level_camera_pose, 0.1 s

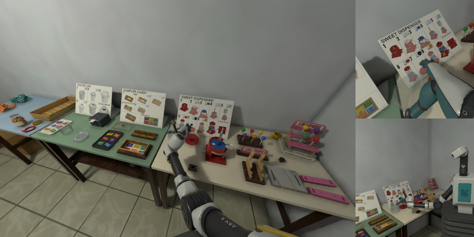R -2 561 650, -44 50 75, 86 0 51, 96, tips 15 -36 106, 21 130 107, 4 130 108, -13 131 104, -30 123 86. Base. Camera 681, 0 59 81, 100 -1 0
R500640412456550575586500551096t500500500i500500500m500500500r500500500l500500500 B500500500

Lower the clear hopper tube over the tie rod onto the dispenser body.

R498647415456550575586500551096l499502497
